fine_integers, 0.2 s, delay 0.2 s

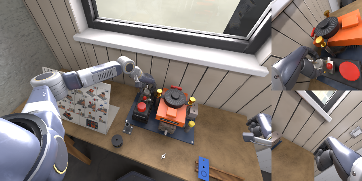R 483 -365 188, 41 -6 -91, 91 -10 41, 0, tips 21 44 80, 17 48 125, 6 44 74, -10 40 66, -22 38 60. L 571 113 134, 0 0 -100, -60 80 0, 40, tips 15 -19 124, 24 -74 125, 6 -75 126, -10 -40 66, -21 -39 59. Base. Camera 107 24 688, 61 21 -76, 32 -95 0
48328,-36467,18842,20813,18583,3831,0,2107,4382,8037,1718,4785,12451,605,4354,7433,-1001,4004,6582,-2191,3837,5981,57071,11281,13357,10006,-29769,-68,4013,1493,-1917,12440,2387,-7404,12504,639,-7456,12580,-976,-3999,6588,-2103,-3864,5942,0,0,0

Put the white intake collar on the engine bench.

48347,-36472,18826,20814,18581,3833,0,2081,4412,8019,1663,4849,12498,601,4357,7490,-1004,4005,6571,-2183,3839,5974,57065,11276,13398,10011,-29765,-60,2351,1499,-2503,12449,2294,-7057,12517,641,-6854,12522,-978,-4003,6564,-2106,-3875,5863,-7,2,0
